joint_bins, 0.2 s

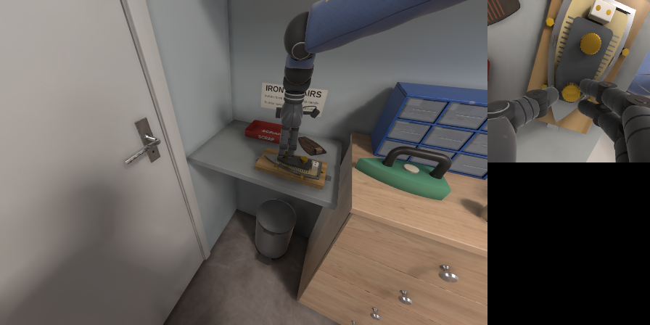R joints 134 13 -123 105 -58 35 -7, 704 29 938, 0 0 -100, -99 -12 0, 26, tips 0 -25 176, 15 23 178, -15 24 178. Torso joints 473. Base. Camera 139 22 1301, 75 23 -62, 28 -96 0

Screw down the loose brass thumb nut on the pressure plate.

135 124 119 129 140 132 54 44 128 128 128 128 128 128 128 128 128 127 128 128 128
